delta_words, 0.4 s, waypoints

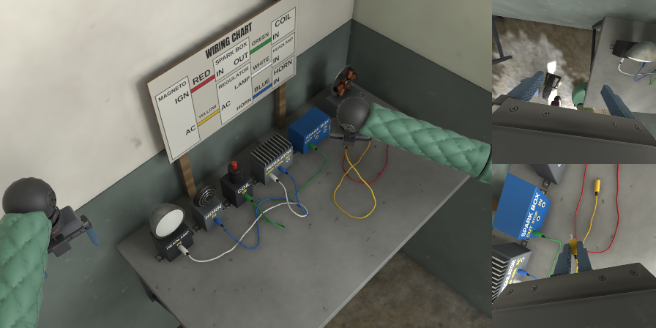R 237 1155 969, 6 94 33, 99 0 -15, 12. L -430 936 497, 0 100 0, 80 0 60, 110. Base. Camera 1288, -4 79 61, 100 6 0

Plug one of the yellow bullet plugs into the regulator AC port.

R left 89 down 33 near 24 ccw 33 close 12 L left 1 B500500500
